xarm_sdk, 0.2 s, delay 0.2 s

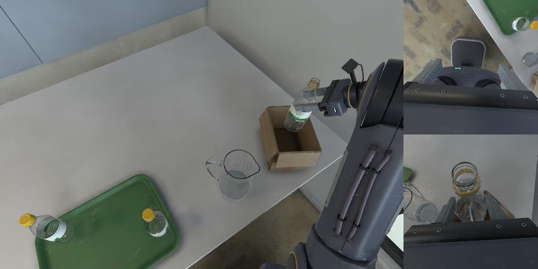R 74 -683 307, 73 -30 -62, -38 -93 0, 58. L 377 -8 464, 0 0 -100, 0 -100 0, 110. Camera 267 -151 838, 14 -54 -83, -98 -22 -3
right.set_servo_cartesian([74.3, -682.5, 307.4, -180.0, -51.8, -22.3])
right.set_gripper_position(446)
left.set_servo_cartesian([376.8, -8.1, 463.7, 180.0, 0.1, 0.0])
left.set_gripper_position(850)

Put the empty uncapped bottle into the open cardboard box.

right.set_servo_cartesian([74.1, -682.4, 300.5, -179.8, -51.8, -22.4])
right.set_gripper_position(392)
left.set_servo_cartesian([376.9, -8.2, 463.7, 179.9, 0.1, 0.0])
